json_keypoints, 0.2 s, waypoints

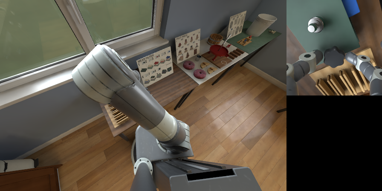R 419 179 865, 0 0 -100, -100 6 0, 43, tips 0 -34 175, 30 94 177, 0 32 178, -30 95 176. Base. Camera 7 150 1605, 51 -5 -86, -9 -100 0
{"arm": {"points": [419.2, 178.8, 984.6, 450.5, 177.0, 864.6, 387.9, 180.5, 864.6], "thumb": [0.0, -34.0, 174.9], "index": [30.3, 94.2, 176.6], "middle": [0.0, 32.0, 177.8], "ring": [-30.3, 94.6, 176.2]}, "base": [0.0, 0.0, 0.000]}

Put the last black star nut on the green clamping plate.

{"arm": {"points": [419.2, 179.0, 984.5, 451.9, 177.9, 864.5, 386.6, 179.9, 864.5], "thumb": [0.0, -34.6, 174.9], "index": [30.3, 109.2, 168.6], "middle": [0.0, 34.0, 177.8], "ring": [-30.3, 108.6, 168.2]}}
